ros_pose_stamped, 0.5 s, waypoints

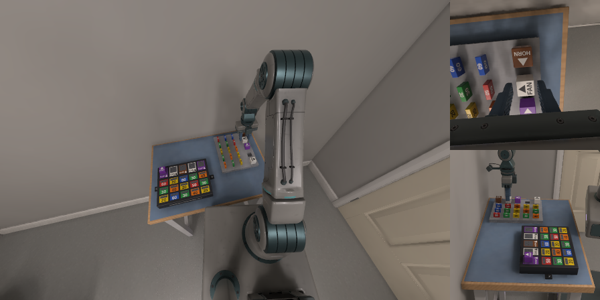R 558 7 49, 0 0 -100, 18 -98 0, 39. Camera -3 147 710, 59 -3 -81, -5 -100 0
pose: {position: {x: 0.5580, y: 0.0074, z: 0.0488}, orientation: {x: 0.996, y: 0.092, z: -0.002, w: 0.000}}
gripper: {position: 0.0387}

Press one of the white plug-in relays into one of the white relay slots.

pose: {position: {x: 0.5584, y: 0.0071, z: 0.0367}, orientation: {x: 0.996, y: 0.092, z: -0.002, w: 0.000}}
